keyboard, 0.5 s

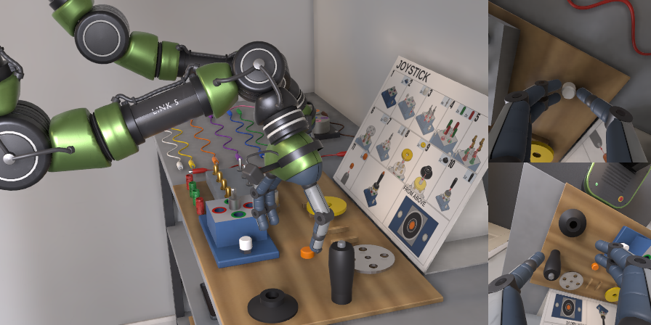R 44 460 867, -5 100 5, -69 -7 72, 76, tips 0 -47 146, 12 46 147, -12 46 147. L 81 572 1360, -6 100 -4, 82 8 57, 23, tips 0 19 146, 12 -21 146, -12 -21 146. Base. Camera 601, -2 37 93, 100 6 0

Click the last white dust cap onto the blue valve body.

L> x22 thumb 0 -2 -1 middle 0 6 0
